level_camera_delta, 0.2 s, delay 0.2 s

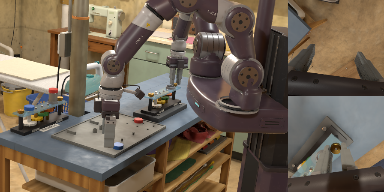R 199 587 2226, 0 100 -1, 92 0 39, 24. L -63 532 1323, 0 100 0, 13 0 -99, 94. Base. Camera 712, 2 29 96, 100 -8 0

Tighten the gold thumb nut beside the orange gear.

R500500500500502500511 L500500500 B500500500
